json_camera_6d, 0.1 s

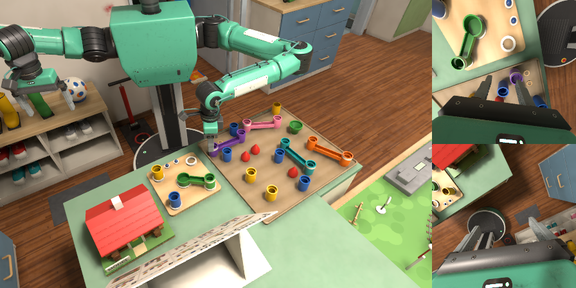R -509 -109 802, 1 70 71, -97 17 -15, 110. L -20 -5 966, 0 71 71, -5 -70 71, 54. Base. Camera 1561, -1 -70 -71
{"right": {"position": [-0.509, -0.109, 0.802], "rotation": [0.229, 0.694, -0.683, -0.973, 0.172, -0.152], "gripper": 0.110}, "left": {"position": [-0.020, -0.005, 0.966], "rotation": [-0.999, 0.038, -0.036, -0.052, -0.704, 0.708], "gripper": 0.054}, "base": [0.000, 0.000, 0.000]}

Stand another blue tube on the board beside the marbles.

{"right": {"position": [-0.508, -0.109, 0.803], "rotation": [0.229, 0.693, -0.684, -0.973, 0.171, -0.153], "gripper": 0.110}, "left": {"position": [0.006, -0.034, 1.001], "rotation": [-0.994, -0.076, 0.084, 0.113, -0.708, 0.697], "gripper": 0.054}, "base": [0.000, 0.000, 0.000]}
